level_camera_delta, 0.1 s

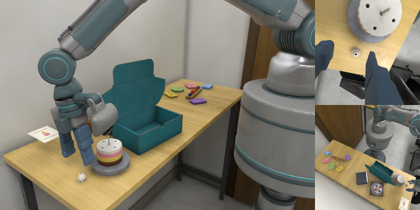R -181 364 534, 16 99 0, 83 -14 -53, 64. Camera 434, 0 37 93, 100 -1 0

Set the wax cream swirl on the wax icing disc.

R489523497492495505472
